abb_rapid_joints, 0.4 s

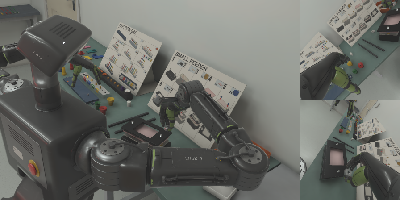R joints 90 51 -79 118 92 -62 4, 420 -93 937, 1 1 -100, 45 89 1, 20, tips 16 28 124, 24 62 125, 6 64 125, -10 43 56, -22 41 51. L joints 99 91 -80 126 94 -69 11, 379 329 967, 0 0 -100, -90 43 0, 96, tips 15 9 124, 21 -103 125, 4 -102 125, -12 -103 122, -28 -102 104. Torso joints 317. Base. Camera -315 -624 1563, 66 56 -50, 67 -74 5
T_ROB_R: MoveAbsJ [90.0,51.0,-78.8,117.8,92.5,-62.2,4.2], vmax, fine, tool0;
T_ROB_R: g_MoveTo 20.0;
T_ROB_R: Set_thumb [15.7,27.8,124.3];
T_ROB_R: Set_index [24.1,62.0,125.4];
T_ROB_R: Set_middle [5.7,63.6,125.3];
T_ROB_R: Set_ring [-10.0,43.0,56.1];
T_ROB_R: Set_little [-21.9,41.4,51.3];
T_ROB_L: MoveAbsJ [98.7,91.1,-79.6,125.9,94.1,-69.2,11.3], vmax, fine, tool0;
T_ROB_L: g_MoveTo 96.0;
T_ROB_L: Set_thumb [15.0,8.5,124.1];
T_ROB_L: Set_index [20.7,-102.6,125.2];
T_ROB_L: Set_middle [4.0,-102.5,124.9];
T_ROB_L: Set_ring [-12.2,-102.9,121.5];
T_ROB_L: Set_little [-28.0,-101.8,103.7];
Set_torso [317.2];
Set_base [0.0,0.0,0.0];

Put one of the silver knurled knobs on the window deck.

T_ROB_R: MoveAbsJ [89.4,52.0,-79.7,120.7,89.2,-61.8,9.2], vmax, fine, tool0;
T_ROB_R: g_MoveTo 5.3;
T_ROB_R: Set_thumb [15.8,36.9,122.3];
T_ROB_R: Set_index [23.1,56.9,123.9];
T_ROB_R: Set_middle [5.7,59.7,123.3];
T_ROB_R: Set_ring [-10.1,43.0,56.1];
T_ROB_R: Set_little [-21.5,41.5,51.4];
T_ROB_L: g_MoveTo 95.9;
T_ROB_L: Set_thumb [15.0,8.7,124.4];
T_ROB_L: Set_ring [-12.1,-102.7,121.6];
T_ROB_L: Set_little [-28.1,-102.5,103.6];
Set_base [0.1,0.2,0.0];
